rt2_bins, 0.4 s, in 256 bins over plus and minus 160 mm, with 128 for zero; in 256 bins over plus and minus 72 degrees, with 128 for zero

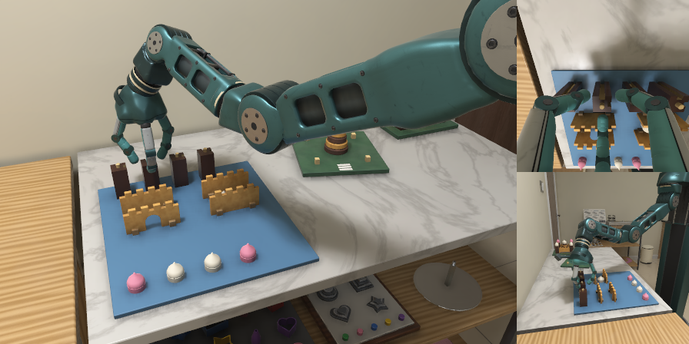R 682 124 82, 0 0 -100, -71 -70 0, 45, tips 0 -31 152, 27 15 152, -26 15 153. Base. Camera -66 398 514, 69 -51 -52, -60 -80 0

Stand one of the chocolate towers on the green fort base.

0 128 128 121 128 128 128 178 128 128 128 128 128 128 128 128 128 128 128 128
